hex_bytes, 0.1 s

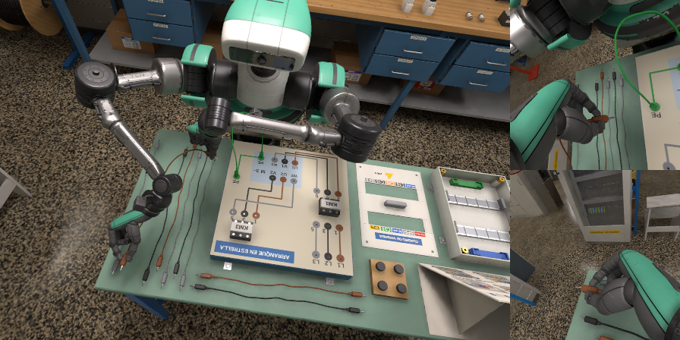R -277 776 229, -2 66 -75, -98 13 14, 1, tips 16 35 124, 16 58 125, 6 44 65, -10 41 59, -22 41 53. L -76 681 499, -3 98 -21, 38 -19 -91, 0, tips 16 -36 124, 16 -58 125, 7 -45 63, -10 -43 56, -22 -42 51. Base. Camera 875, 6 83 55, 100 -7 0

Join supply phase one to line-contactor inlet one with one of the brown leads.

88C7727168678568BCFF38008008008008008008008008008008008008008008008788A27E77AB787982FF7800800800800800800800800800800800800800800800800800800
